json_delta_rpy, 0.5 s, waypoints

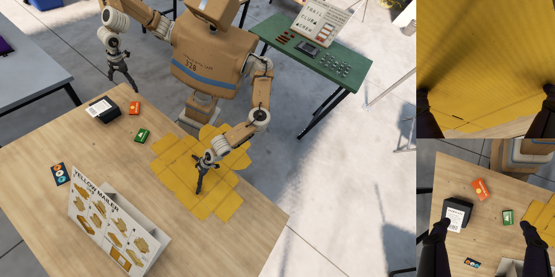R 367 -298 253, 0 0 -100, 0 100 0, 126, tips 0 -74 146, 0 74 147. L 525 196 -4, 16 -25 -95, 84 54 0, 126, tips 0 101 126, 0 -104 127. Base. Camera 886 291 952, -53 -11 -84, -41 90 15

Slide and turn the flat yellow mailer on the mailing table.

{"right": {"position": {"x": 0.2, "y": 0.3, "z": 0.2}, "rotation": {"roll": -0.1, "pitch": 0.0, "yaw": 0.0}}, "left": {"position": {"x": -12.2, "y": 17.7, "z": -12.2}, "rotation": {"roll": 8.0, "pitch": 4.8, "yaw": -22.4}, "thumb": {"thumb_x": 0.0, "thumb_y": -1.9, "thumb_z": 0.8}, "index": {"index_x": 0.0, "index_y": 8.9, "index_z": 5.9}}, "base": {"forward": 0.2, "left": 0.1, "turn_left": 0.0}}
